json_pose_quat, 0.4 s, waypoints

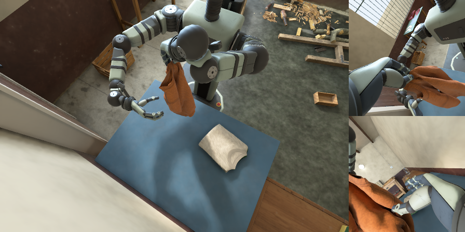R 528 2 1124, -74 67 -1, 67 74 0, 59, tips 13 3 105, 18 75 105, 4 75 105, -10 76 102. L 428 27 1307, 1 -7 -100, 47 88 -6, 0, tips 16 -40 102, 18 -51 106, 3 -48 105, -11 -42 102. Base. Camera 737 241 1748, -30 -23 -93, -52 85 -5
{"right": {"position": [0.528, 0.002, 1.124], "rotation": [0.657, -0.254, -0.663, -0.254], "gripper": 0.059, "thumb": [0.013, 0.003, 0.105], "index": [0.018, 0.075, 0.105], "middle": [0.004, 0.075, 0.105], "ring": [-0.010, 0.076, 0.102]}, "left": {"position": [0.428, 0.027, 1.307], "rotation": [0.011, 0.243, 0.969, -0.033], "gripper": 0.000, "thumb": [0.016, -0.040, 0.102], "index": [0.018, -0.051, 0.106], "middle": [0.003, -0.048, 0.105], "ring": [-0.011, -0.042, 0.102]}, "base": [0.000, 0.000, 0.000]}

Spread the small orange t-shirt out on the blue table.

{"right": {"position": [0.507, 0.021, 1.124], "gripper": 0.043, "thumb": [0.013, 0.012, 0.104], "index": [0.018, 0.069, 0.105], "middle": [0.004, 0.072, 0.105], "ring": [-0.010, 0.074, 0.102]}, "left": {"thumb": [0.019, -0.069, 0.083], "index": [0.016, -0.025, 0.094], "middle": [0.004, -0.037, 0.099], "ring": [-0.011, -0.043, 0.102]}}
